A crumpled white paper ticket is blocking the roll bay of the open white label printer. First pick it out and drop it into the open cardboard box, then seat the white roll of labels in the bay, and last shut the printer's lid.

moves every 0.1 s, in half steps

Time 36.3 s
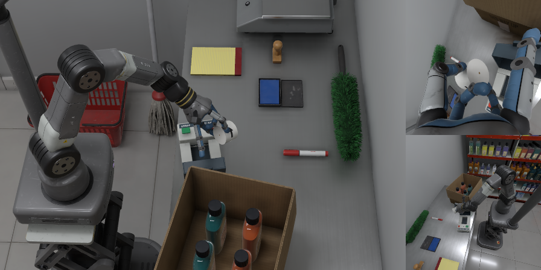C555 R484889521565571472443569544049t500474622i594500611m500537625r517500579e405804508

R459496516553528488500
R461500516552530490500
R461512516551532496500
R459528516550534502500
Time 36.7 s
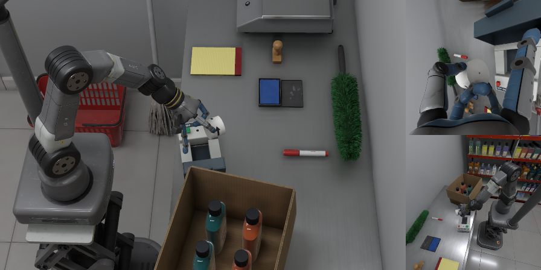C555 R476891525563576486460548578049t500475622i594500611m500537625r517500579e398801505

R459544516549536508500
R461554514547536511500
R464556510541534512500
R471554504533530511500
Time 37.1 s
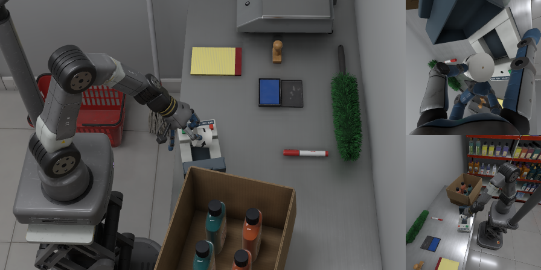C555 R468903529555584496481518597037t500480620i594500611m500530624r517500579e400801506

R480548497523522508500t500493502i504500496
R489540490514512504500t500491503
R494530489508504503500
R496518489t500497501i504500496
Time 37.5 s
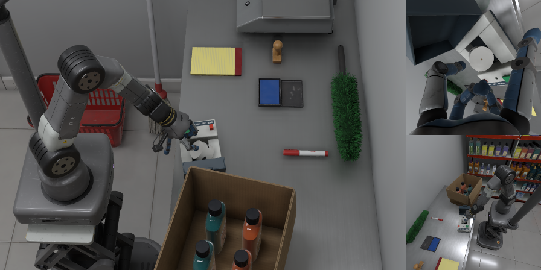C555 R466911527551586499488508599040t500473623i594500610m500526623r517500579e405804508

R497508493
Ri504500496
Ri504500496
Ri504500496
Ri504500496
Ri504500496
Ri504500496
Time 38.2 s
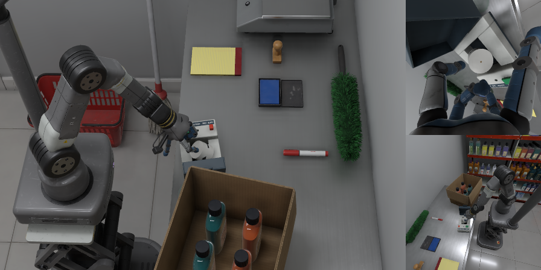C555 R466912527551586499488508599041t500472623i597500608m500526623r517500579e406804508

Ri504500496
Rt500508500i504500496m500494501
Rt500509502
Rt500509501
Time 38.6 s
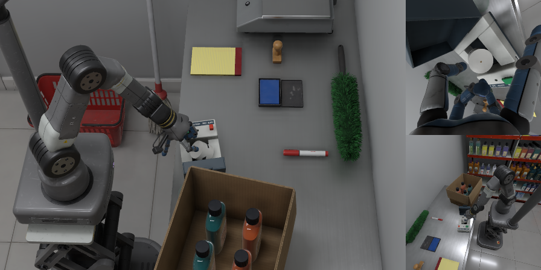C555 R466912527551586499488508599032t500477623i600500605m500523624r517500579e406804508

Rt500509500i500500499m500493500
Rt500507499m500494499
Ri499500501m500495499
Ri500500501
